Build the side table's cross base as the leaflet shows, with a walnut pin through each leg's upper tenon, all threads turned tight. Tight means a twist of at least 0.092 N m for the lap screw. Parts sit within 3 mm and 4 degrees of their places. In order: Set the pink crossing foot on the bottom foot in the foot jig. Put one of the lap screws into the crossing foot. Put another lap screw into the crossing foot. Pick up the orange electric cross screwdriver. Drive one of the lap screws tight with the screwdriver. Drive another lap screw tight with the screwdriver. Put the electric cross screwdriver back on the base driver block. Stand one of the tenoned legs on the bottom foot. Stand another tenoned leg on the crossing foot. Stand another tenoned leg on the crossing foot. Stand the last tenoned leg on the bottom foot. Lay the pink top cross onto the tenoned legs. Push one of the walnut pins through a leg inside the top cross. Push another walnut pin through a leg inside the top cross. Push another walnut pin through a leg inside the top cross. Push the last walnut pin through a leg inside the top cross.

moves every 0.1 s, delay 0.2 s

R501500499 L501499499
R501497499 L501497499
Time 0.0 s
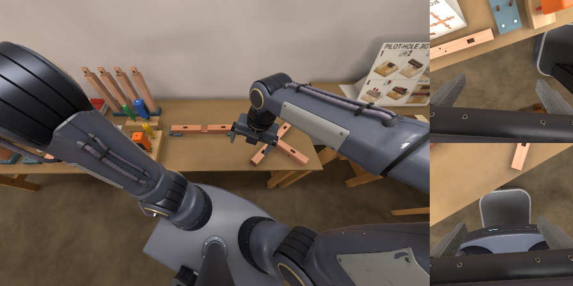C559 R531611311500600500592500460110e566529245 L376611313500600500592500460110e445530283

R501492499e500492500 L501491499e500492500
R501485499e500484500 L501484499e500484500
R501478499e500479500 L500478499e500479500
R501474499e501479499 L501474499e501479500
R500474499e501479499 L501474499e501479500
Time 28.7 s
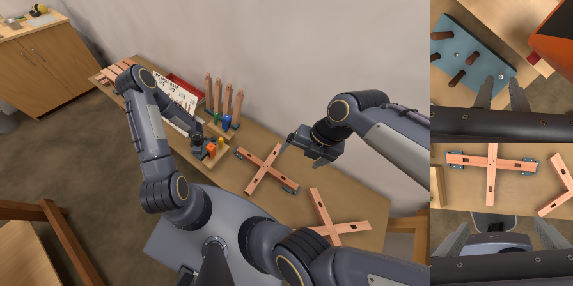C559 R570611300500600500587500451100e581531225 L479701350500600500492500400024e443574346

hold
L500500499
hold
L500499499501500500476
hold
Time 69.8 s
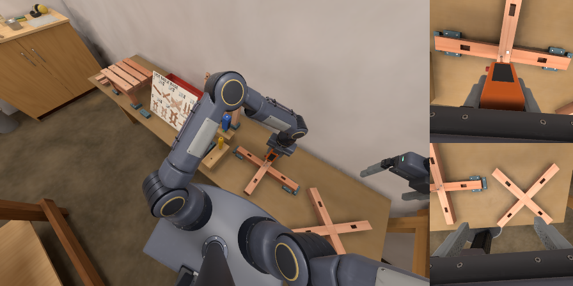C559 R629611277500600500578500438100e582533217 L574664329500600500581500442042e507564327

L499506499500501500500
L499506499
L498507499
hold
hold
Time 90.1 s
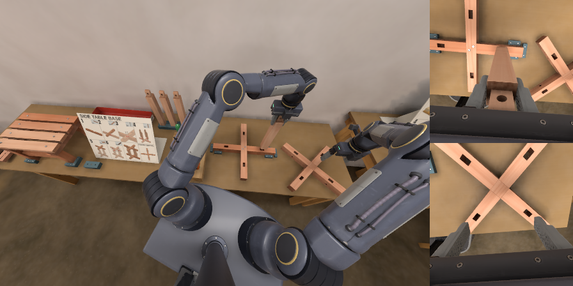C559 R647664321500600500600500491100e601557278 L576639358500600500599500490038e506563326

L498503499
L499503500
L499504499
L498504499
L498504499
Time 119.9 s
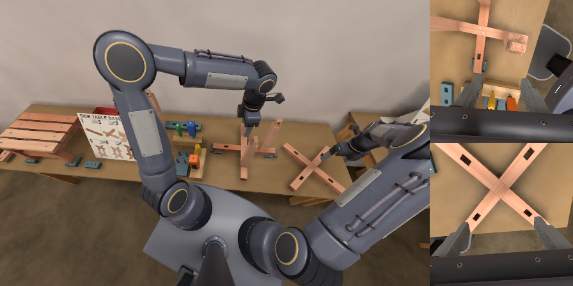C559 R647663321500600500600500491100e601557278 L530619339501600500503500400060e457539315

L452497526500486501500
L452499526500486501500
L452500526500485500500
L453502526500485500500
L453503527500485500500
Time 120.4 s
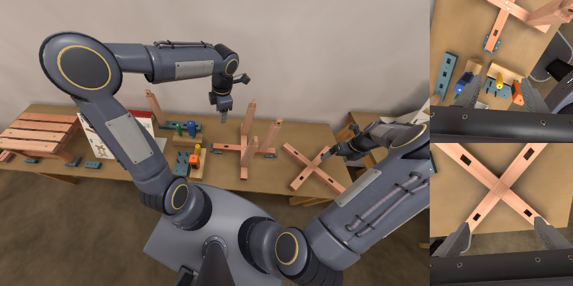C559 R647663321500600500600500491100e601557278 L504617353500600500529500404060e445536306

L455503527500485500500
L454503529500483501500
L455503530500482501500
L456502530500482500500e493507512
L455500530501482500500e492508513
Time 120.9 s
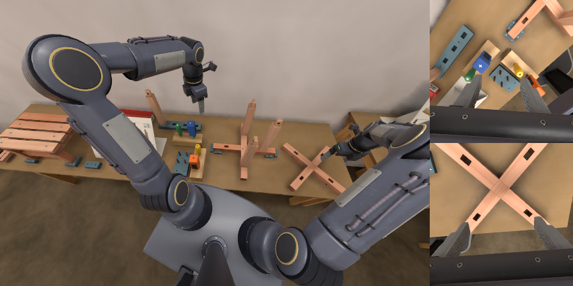C559 R647663321500600500600500491100e601557278 L480618369500600500555499417060e440537304

L456499529501482500500
L456497529500483501500
L455495528500483501500
L455495527500484500500
L454495526501484500500
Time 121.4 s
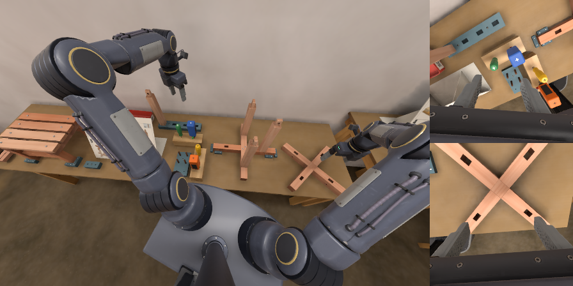C559 R647664321500600500600500491100e601558278 L453618387500600499582499442060e437542313

L453496526501485500500
L453498526500485501500
L454502525500485501500
L456507524500486500500
L458515522501487500500
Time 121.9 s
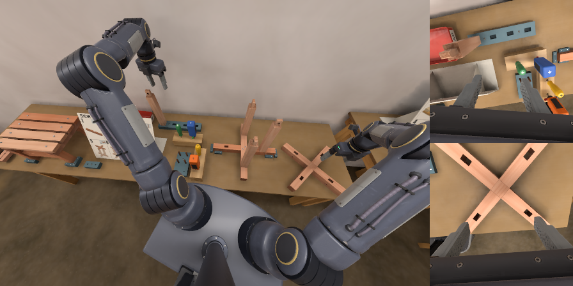C559 R647663321500600500600500491100e601558278 L431617401500600500594499466060e434550323

L461525520501488500500
L471535515500491501500
L482541509500495501500
L492534504
L498521500501499500500
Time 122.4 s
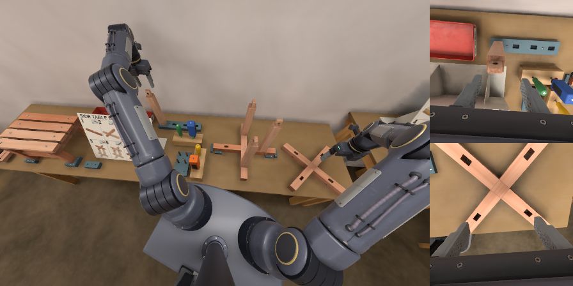C559 R647663321500600500600500491100e601557278 L409630413501600499599499489060e429571338

L500509498
hold
hold
hold
hold
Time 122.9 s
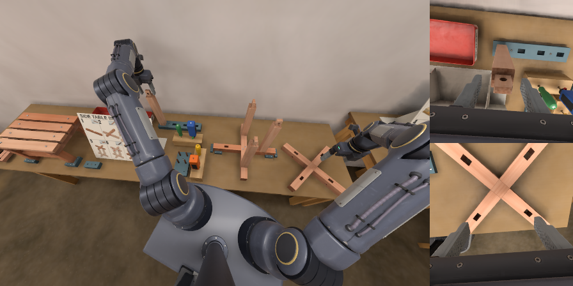C559 R647663321500600500600500491100e601557278 L407639413501600500600499491060e428572338

hold
L502498499
hold
L502498498
L501499498
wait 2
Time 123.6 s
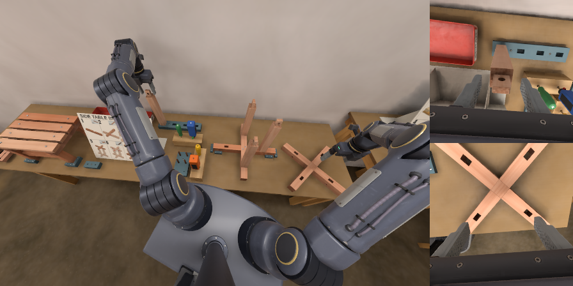C559 R647663321500600500600500491100e601557278 L408639413501600500600499491060e429572338

L500511499
L499523499500500501500
L499528499
L500523499
L500513498501500500500
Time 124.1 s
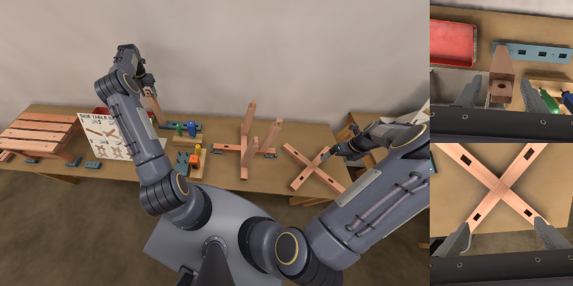C559 R647663321500600500600500491100e601557278 L408645414500600500600500491060e428573339

L500503498
hold
L500498499500500500460
L500498499500500500460
L501499499500500500460
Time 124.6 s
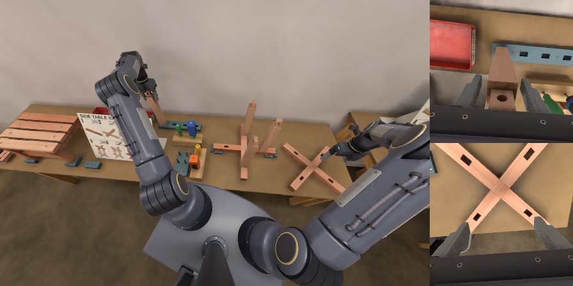C559 R647663321500600500600500491100e601557278 L408650413500600500600500491060e428574339

hold
hold
L500499499500500500460
L500499499500500500462
hold
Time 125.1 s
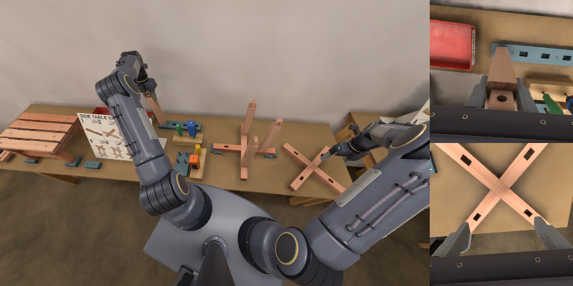C559 R647663321500600500600500491100e601557278 L408650413500600500600500491038e428574339

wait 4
L500490498
L501480498
L503474498
L510475496
L526480493
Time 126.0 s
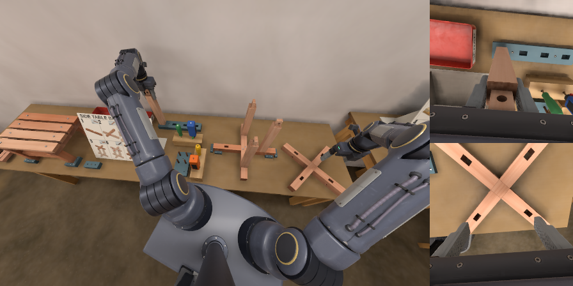C559 R647663321500600500600500491100e601557278 L408647413500600500600500491038e428573339

L541484488e510473486
L550487485
L550489484
L552490484
L551491485
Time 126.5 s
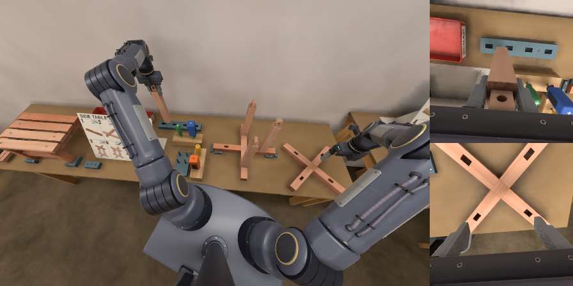C559 R647664321500600500600500491100e601557278 L423637409499600500600501491038e432561333

L551491485
L550491484
L550491483
L548491483
L550492482500501499500
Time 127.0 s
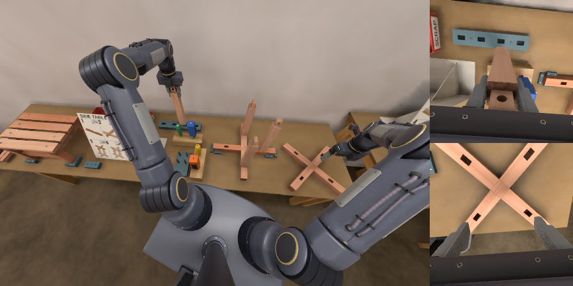C559 R647664321500600500600500491100e601558278 L451633401499600500600501491038e441551327

L549492480
L548493478
L546495476
L544498474
L545501471e511496497
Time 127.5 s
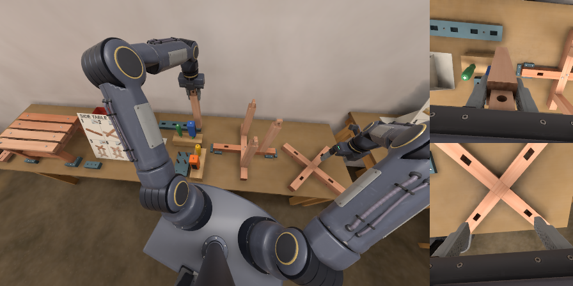C559 R647664321500600500600500491100e601558278 L480629390500600500600500490038e450545322

L544503469e511498498
L542504470
L543506469
L541507470
L537509471
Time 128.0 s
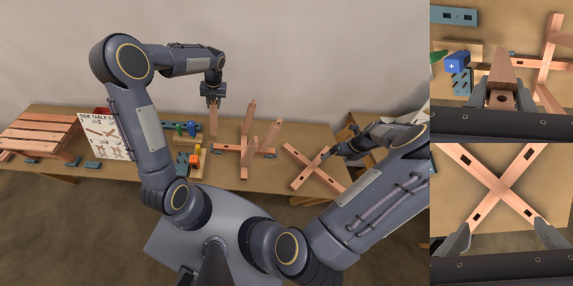C559 R647663321500600500600500491100e601557278 L502630376500600500600500490038e455542320

L530511476
L518512485
L506511494500501500500
L499506499
L498501500
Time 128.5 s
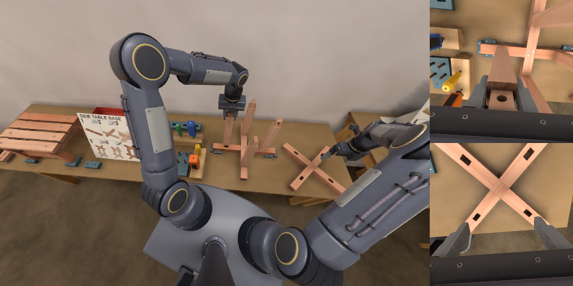C559 R647663321500600500600500491100e601557278 L519636363500600500599500490038e463542321

hold
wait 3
L498499500
hold
hold
L499499499
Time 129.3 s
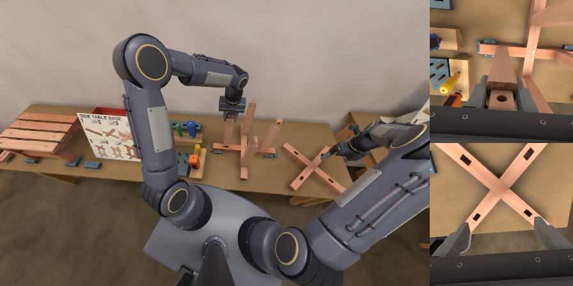C559 R647663321500600500600500491100e601557278 L519638363500600500599500489038e463543321

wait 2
L499500499
L499502498
L499504497500499500500
L499504497
L500504498
L500504499
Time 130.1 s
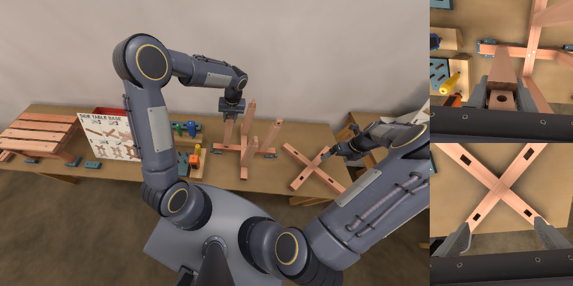C559 R647663321500600500600500491100e601557278 L519639363500600500599500490038e464543322

L499504499
L499504499
L499504499
L499504499
L499504499
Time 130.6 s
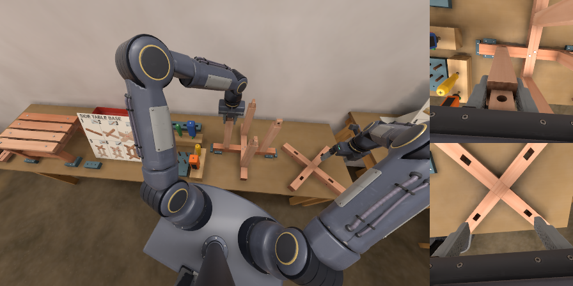C559 R647663321500600500600500491100e601557278 L519642363500600500600500490038e464544323

L499504499
L499504499
L499504499
L499504499
hold
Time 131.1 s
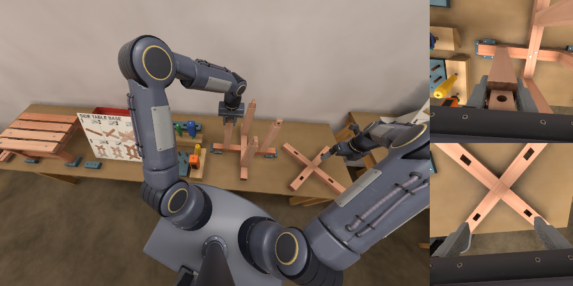C559 R647663321500600500600500491100e601557278 L519645363500600500600500490038e465544324

hold
L499499499500500500522
L499500499
hold
hold
